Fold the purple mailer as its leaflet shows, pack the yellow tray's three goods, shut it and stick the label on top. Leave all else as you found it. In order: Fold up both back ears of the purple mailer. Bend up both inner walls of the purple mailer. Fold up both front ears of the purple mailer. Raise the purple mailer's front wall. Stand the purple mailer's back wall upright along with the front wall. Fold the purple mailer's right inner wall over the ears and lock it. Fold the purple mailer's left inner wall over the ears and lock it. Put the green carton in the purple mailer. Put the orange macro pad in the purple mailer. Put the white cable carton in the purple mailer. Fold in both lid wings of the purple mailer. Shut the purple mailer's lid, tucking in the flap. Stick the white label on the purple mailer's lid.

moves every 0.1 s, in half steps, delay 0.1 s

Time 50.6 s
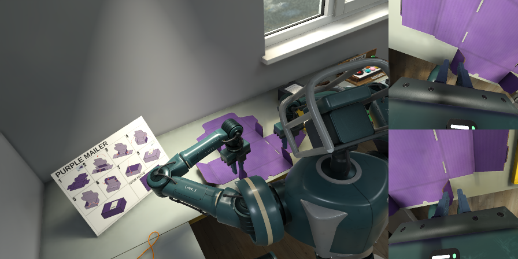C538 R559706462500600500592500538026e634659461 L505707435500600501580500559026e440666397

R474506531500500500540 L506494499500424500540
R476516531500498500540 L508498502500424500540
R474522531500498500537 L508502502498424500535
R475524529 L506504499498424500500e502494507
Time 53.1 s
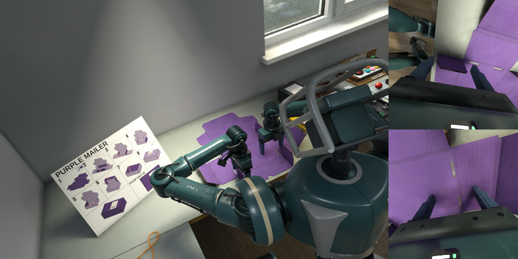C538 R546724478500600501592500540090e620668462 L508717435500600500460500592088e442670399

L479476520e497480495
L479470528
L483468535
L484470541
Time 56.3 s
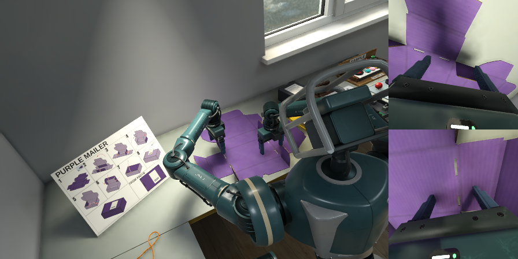C538 R546724478500600501592500539090e620667462 L487712480500600500460500592102e453665413

hold
R503530497 L499506461500512500486
R503534497 L499510419500522500500
R503538497 L508512405500516500500
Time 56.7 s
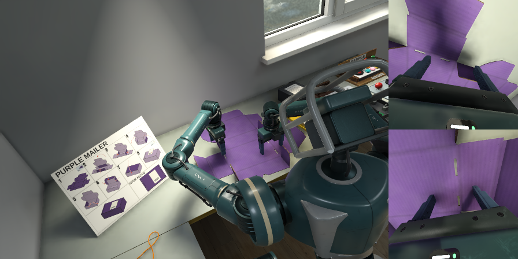C538 R546724478500600501592500539090e620667462 L487712476499600500463499593100e450665411

R503542497 L522514407
L530512409
L530512409
L530514410
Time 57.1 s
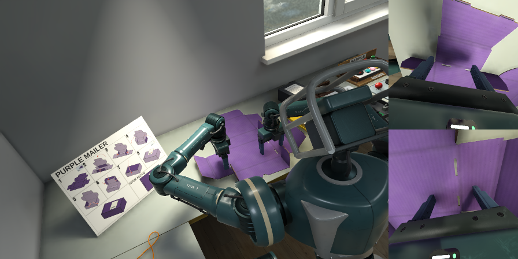C538 R546724478499600501592500539090e620667462 L491714455499600501470498595088e441667398

L532512419
L539510458496500499500
L541510500
L526508521
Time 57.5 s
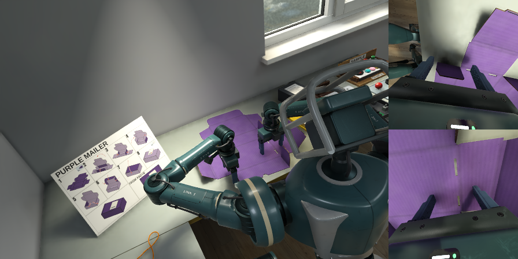C538 R546724478499600501592500539090e620668462 L498716439499600501470499595088e438668393

L504502526
L494486525
L494472525
L493468531
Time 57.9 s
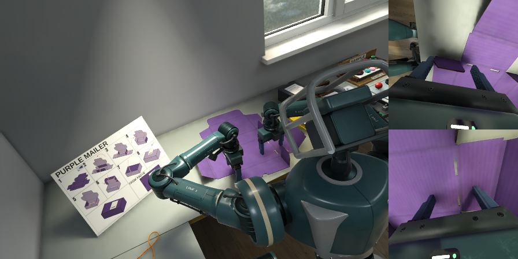C538 R546724478499600501592500539090e620668462 L501716443499600500470500595089e441668398

L492472535
L494482525
L497496512
hold
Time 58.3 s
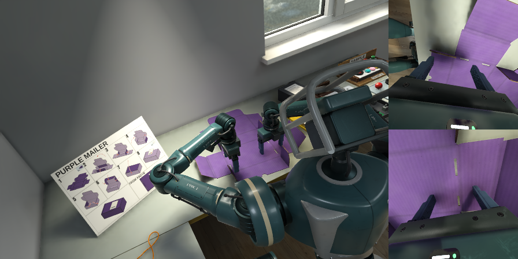C538 R546724478499600502593500538090e620667462 L499710448499600500470500595088e442666400

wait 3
L499504504
hold
L499504504
hold
hold
L496492507500502500500
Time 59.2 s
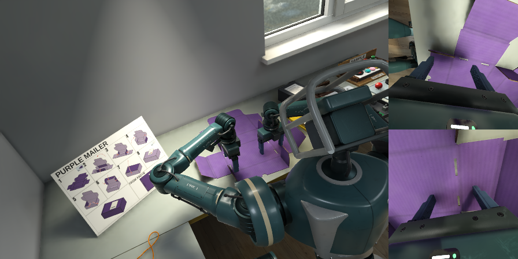C538 R546724478499600502592500538090e620667462 L499710448499600500470500595088e442666400

L487484509
L467488510
L450500511
L467520510
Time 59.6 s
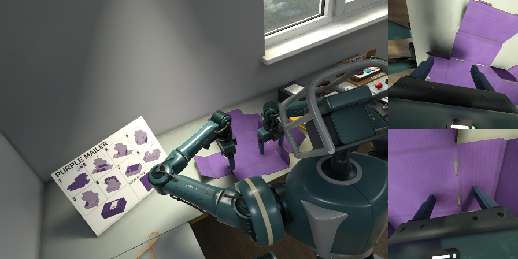C538 R546724478499600502592500538090e619667462 L494707449499600500471499596088e441665399

L497534514
L525528516
L544530521
L550540522e523510534
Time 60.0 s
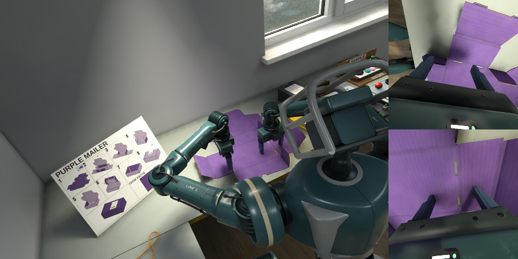C538 R546724478499600502592500538090e619668462 L495709451500600498472502596089e441666399

L542552521e522510530
L527568517505500505500e514524518
L509582513e508534508
L493586504e500530498
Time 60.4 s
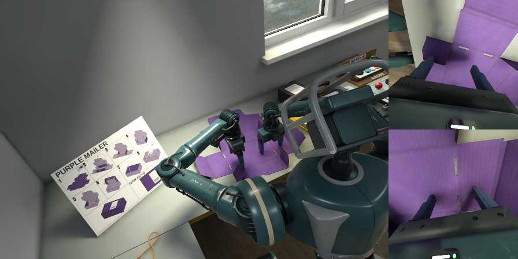C538 R545724477499600502592500538088e619667462 L506713455503600498471503596088e447667407

L497560503
L503524505
L497504503
L480480499
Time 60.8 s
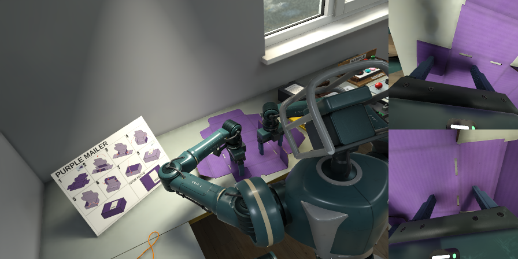C538 R545724477499600501592500539088e619668462 L505724454500600500471500596088e447672406

L463454491
L457456473
L463476458
L489502444
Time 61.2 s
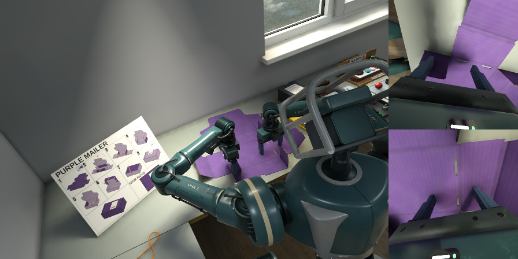C538 R545724477499600501592500539088e619668462 L497716449499600500471500596088e443668401

L514520442
L528520470
L528512505
L515504522
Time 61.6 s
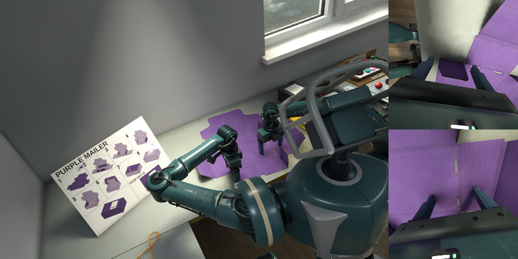C538 R545724477499600501592500539088e619668462 L500718440499600501472499596088e439669395

L500500525
L496500517
hold
hold
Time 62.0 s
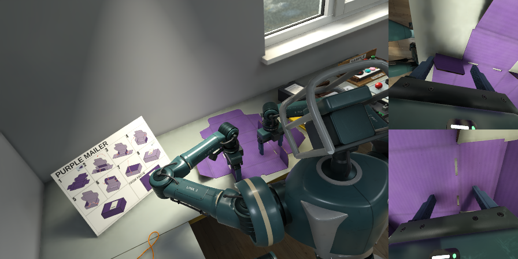C538 R545724477499600501592500539088e619668462 L501718443499600500472500596088e441669398

L498496508
L497490512
L497488512
L495490511
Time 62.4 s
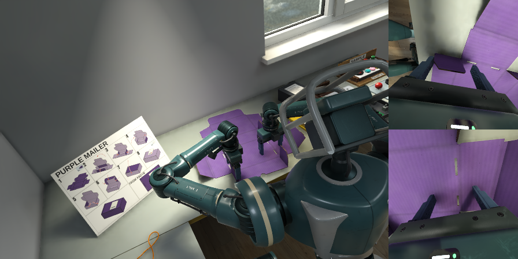C538 R545724477499600501592500539088e619668462 L501716444499600500472500596089e441669399

hold
hold
hold
R508548500 L497500512
R508554500 L494498517
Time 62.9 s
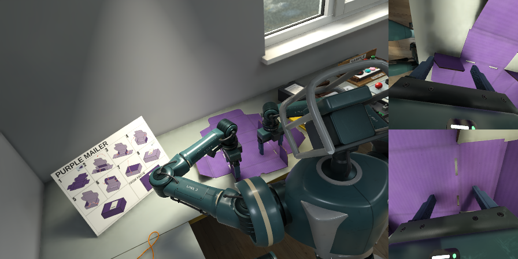C538 R545724478499600501592500538089e619668462 L500715445499600500472500596089e442668399

L493496521
L493498521
L494500515
L495502511
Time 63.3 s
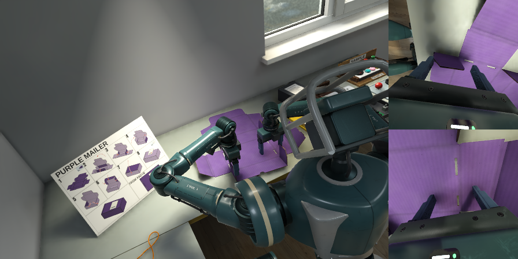C538 R545724478499600502593500537089e619668462 L499714447500600499472501596089e442668400

hold
hold
R509554496496490499500 L495494519
R509554496496488499500 L493486527
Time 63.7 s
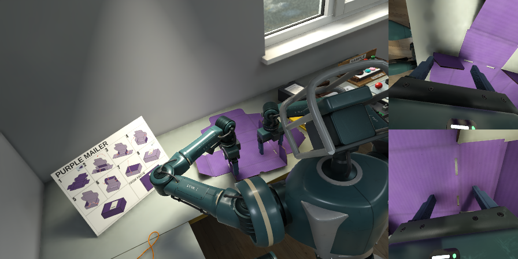C538 R545724478499600502593500537089e619668462 L499713447500600499472501596089e442668400

L494492525
L496500516
hold
hold
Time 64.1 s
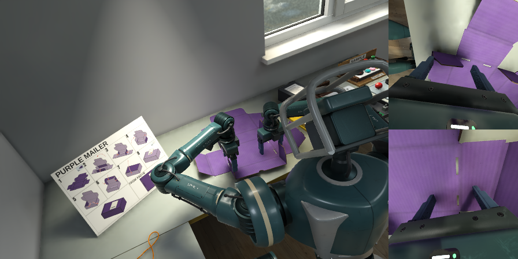C538 R545724478499600502592500538089e619668462 L498711450499600499472501596089e443667401

R507554496498488493500
R507554496498488489500 L497504512
R507554496498488489500 L495498519502506500500
L491494529502510500500
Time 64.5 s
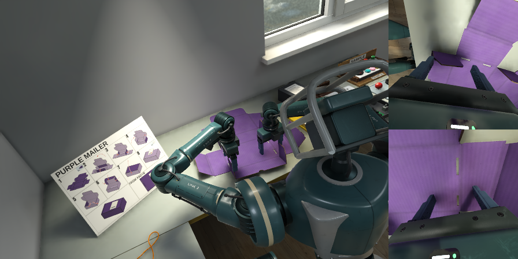C538 R545724478500600502592499539089e619667462 L498711450499600499472501596089e443667401

L490492535
R510554494 L489492536502502500500
L491496539
L491500537
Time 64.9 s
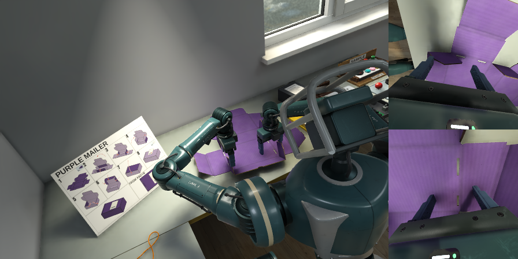C538 R545724478500600502592500540089e619668462 L497707455499600499476501597089e445665404

L491504527
hold
hold
hold
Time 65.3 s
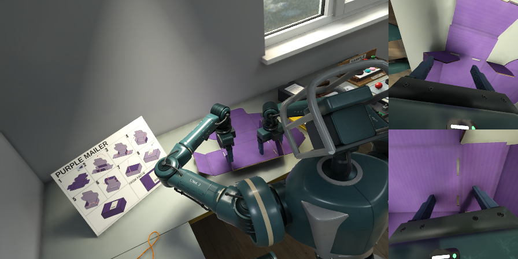C538 R545724478500600502592500540089e619668462 L496706459499600499476501597089e446665406

L491508527
L487506546502502500500
L485512552
L485518552
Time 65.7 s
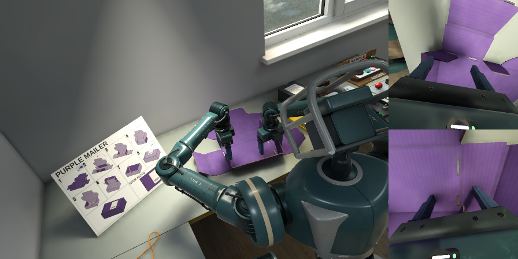C538 R545724478500600502592500540089e619668462 L495706462499600499477501597089e448664408

L486524550e514502518
L488526542e511500513
L491522527
L496512509
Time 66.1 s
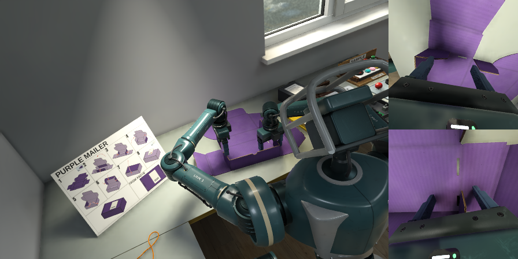C538 R545724478500600502592500540089e619667462 L493708473499600499477501597088e451664412

L505498479
L512486451
L513490437
L513498439
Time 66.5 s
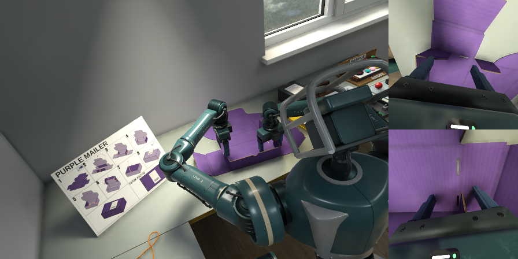C538 R545724478500600502591500541089e619667462 L494706468499600500477500597088e449664409

R510554494498494491500 L511490453
R510554494498496491500 L506478475500500498522
L491478529
L476486581498500500500
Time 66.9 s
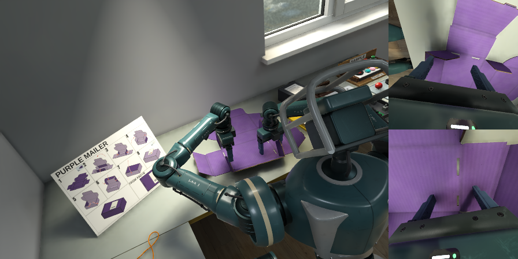C538 R545724478500600501591500541089e619667462 L496703457499600501477499597094e445663404

L473500605
L472512608
L470518608
L471524602
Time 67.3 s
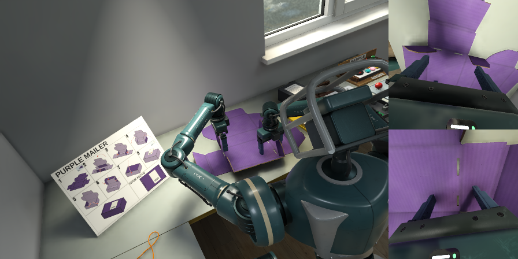C538 R545724478500600501591500541089e619667462 L491701477500600500477500597110e453661414

L480540573
L490558543
L493570519
L498568508
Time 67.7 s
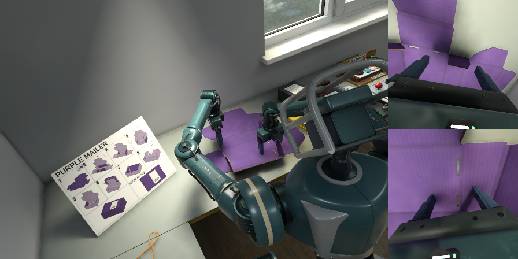C538 R545724478500600501591500541089e619667462 L487708492500600500477500597110e463663422

L497544503
L500518502
hold
hold
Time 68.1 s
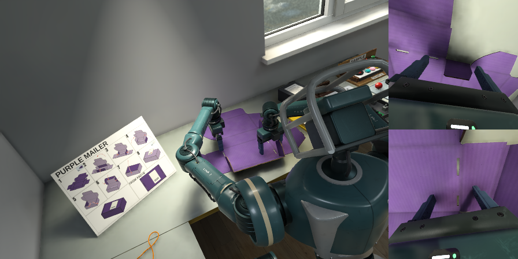C538 R545724478500600501591500541089e619667462 L487717493500600500477500597110e463667422

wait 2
L499506504
L499506506
hold
L499506504
hold
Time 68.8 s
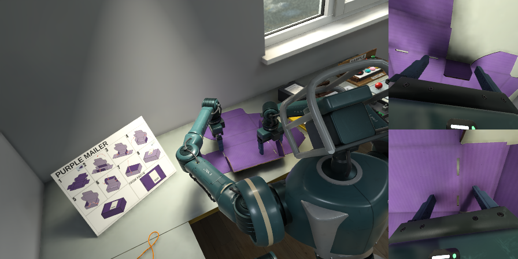C538 R545724478500600501591500541089e619667462 L487718493500600500477500597110e463667422

hold
L504504493500498500500
L509502481
L508498477
L506496477
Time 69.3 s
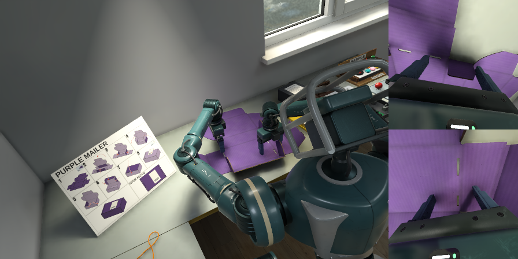C538 R545724478500600501591500542089e619667462 L488717490499600501476499597110e461668420

L504494476
L504492476496500499500
L504490476
L503490478
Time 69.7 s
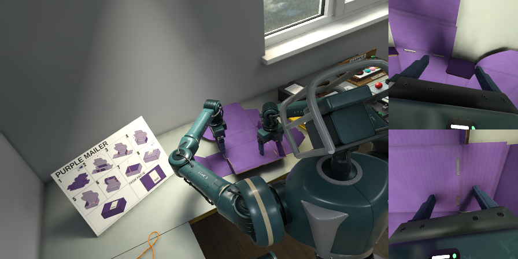C538 R545724477500600501589500545089e619667462 L489714485499600502476498597110e457667417

L503496486
L501502494
hold
hold
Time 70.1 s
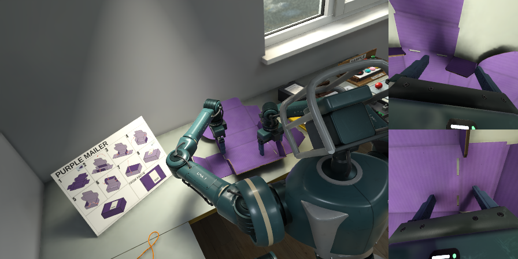C538 R545724477500600501589500546089e619667462 L489712483499600502476498597110e455666415

L502492482490494498500
L504478466484488496500
L508474459479492495500
L512478458477498492500
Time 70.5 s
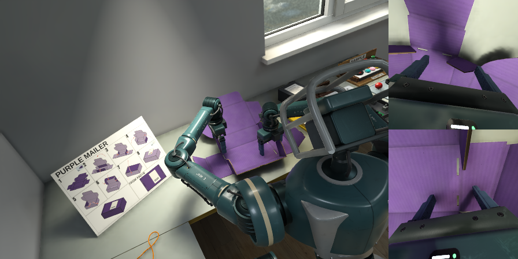C538 R545724477500600501589500546089e619667462 L489708478501600497471503596110e454665415

Re494522499 L515484456479500493500e495480495
L515490456479500493500e494472492
L517498457481500495500e492478490
L517506457486500497500e489482487
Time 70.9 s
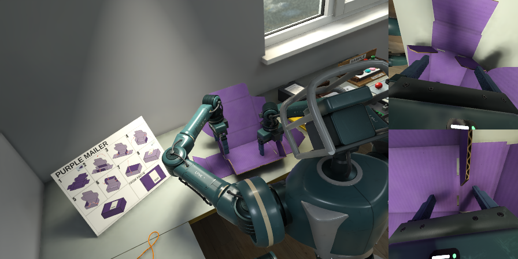C538 R545724477500600501589500546089e619668462 L492704468505599484470517594110e453661413

L515514454490500498500
L513518456
L509516473
L504510493499500498500
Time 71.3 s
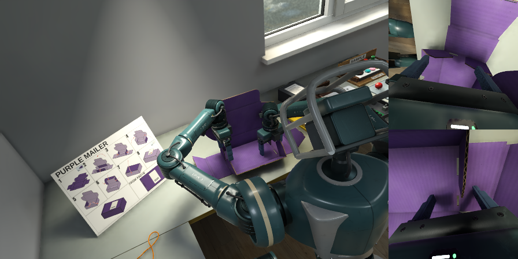C538 R545724477500600501589500546089e619668462 L495705458505598480471521593110e449659409

L501512502506500501500
L499516506511500505500
L494512515515500506500
L491506529516500504500
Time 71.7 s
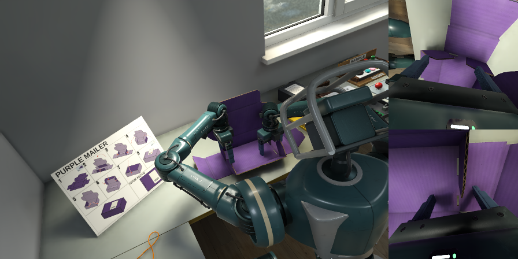C538 R545724477500600501589500546089e619668462 L496707458503599487470513595110e447659407

L489504536515500506500
L489508538517500506500
L491510527
L495512513504500501500
